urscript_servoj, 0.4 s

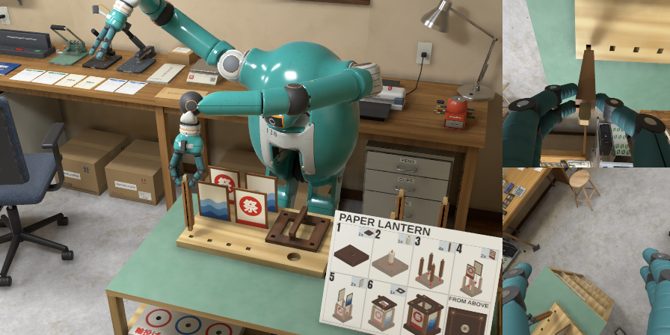R joints 42 120 1 97 -83 88 -25, 405 -522 525, 59 -29 -75, -68 -68 -28, 126, tips 0 -75 146, 12 74 147, -12 74 147. L joints 110 3 -74 43 -97 85 156, 549 -152 226, 28 0 -96, -5 100 -2, 18, tips 0 17 145, 12 -18 147, -12 -18 147. Torso joints 481. Base. Camera 1924 715 1221, -78 -37 -51, -41 91 -3
servoj([0.7257, 2.0892, 0.0245, 1.6881, -1.4418, 1.5303, -0.4432]) # right
rq_move(0) # right
set_thumb([0.000, -0.075, 0.146]) # right
set_index([0.012, 0.074, 0.147]) # right
set_middle([-0.012, 0.074, 0.147]) # right
servoj([1.9250, 0.0553, -1.2912, 0.7588, -1.7013, 1.4798, 2.7302]) # left
rq_move(219) # left
set_thumb([0.000, 0.017, 0.145]) # left
set_index([0.012, -0.018, 0.147]) # left
set_middle([-0.012, -0.018, 0.147]) # left
set_torso([0.481])
set_base([0.000, 0.000, 0.0000])

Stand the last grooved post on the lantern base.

servoj([0.7236, 2.0904, 0.0264, 1.6888, -1.4408, 1.5299, -0.4422]) # right
servoj([1.9560, 0.1493, -1.2594, 0.8860, -1.6698, 1.5243, 2.6974]) # left
rq_move(253) # left
set_thumb([0.000, -0.007, 0.133]) # left
set_index([0.012, 0.003, 0.138]) # left
set_middle([-0.012, 0.002, 0.139]) # left
set_base([0.000, 0.000, -0.0002])
